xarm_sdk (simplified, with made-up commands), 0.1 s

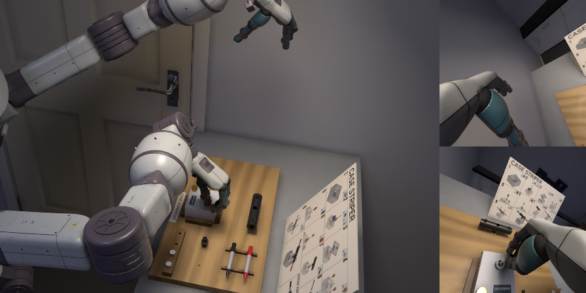R 773 -56 98, 3 -1 -100, 75 -66 3, 7, tips 22 44 154, 34 71 154, 9 72 155. L 939 196 478, -16 34 -93, -99 -4 15, 119, tips 21 14 152, 30 -130 154, 6 -130 154. Base. Camera 548 -1090 1157, 17 76 -63, 98 -17 6
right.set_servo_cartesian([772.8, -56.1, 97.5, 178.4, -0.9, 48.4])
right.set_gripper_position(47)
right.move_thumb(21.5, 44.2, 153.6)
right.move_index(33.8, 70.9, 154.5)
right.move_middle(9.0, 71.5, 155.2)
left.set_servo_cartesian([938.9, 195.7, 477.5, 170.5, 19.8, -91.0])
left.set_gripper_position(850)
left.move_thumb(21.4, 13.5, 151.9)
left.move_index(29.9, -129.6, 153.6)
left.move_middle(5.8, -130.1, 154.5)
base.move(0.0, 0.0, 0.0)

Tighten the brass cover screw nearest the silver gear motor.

right.set_servo_cartesian([772.8, -56.3, 95.5, 178.0, -0.5, 40.4])
right.set_gripper_position(0)
right.move_thumb(22.3, 54.1, 150.9)
right.move_index(32.7, 67.1, 152.9)
right.move_middle(8.6, 65.5, 152.8)
left.set_servo_cartesian([939.5, 194.8, 477.1, 170.5, 19.8, -91.0])
